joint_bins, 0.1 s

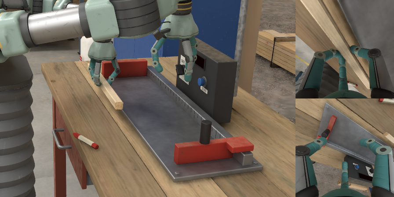R joints 105 27 -91 82 -117 113 108, 574 -137 239, 8 4 -100, 0 100 4, 89, tips 0 -57 147, 43 25 147, -43 25 147. L joints 75 52 -78 106 -136 113 14, 478 287 60, 0 0 -100, 100 -2 0, 17, tips 0 23 146, 6 -11 141, -5 -11 141. Torso joints 421. Camera 74 -1267 619, 32 88 -35, 94 -33 5

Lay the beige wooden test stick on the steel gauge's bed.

124 132 128 126 126 122 125 141 128 130 128 128 128 128 128 128 128 130 120 126 110 129 126 120 4 128 128 128 128 128 128 128 128 128 128
